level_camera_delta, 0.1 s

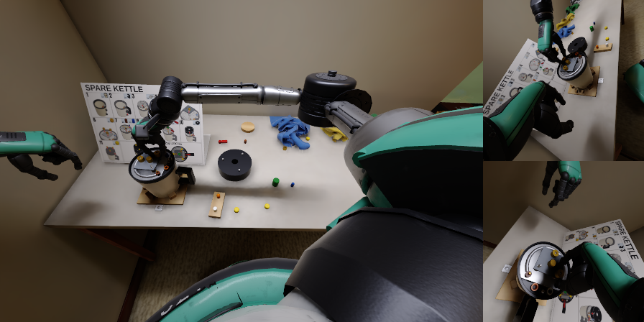R -253 396 354, 0 100 0, -98 0 22, 10, tips 10 28 125, 23 62 126, 7 45 70, -10 42 61, -21 41 56. L -447 369 256, -1 100 0, -75 0 -66, 22, tips 15 -21 124, 15 -73 125, 6 -43 74, -10 -40 66, -21 -39 60. Base. Head -32 48. Camera 567, 2 77 63, 100 -3 0

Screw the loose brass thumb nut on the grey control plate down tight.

R500500500500500500490t495508499i505492499m500500499r500500500l500500500 L500500500500500500501t500500500i500501500m500500500r500500499l500499499 B500500500
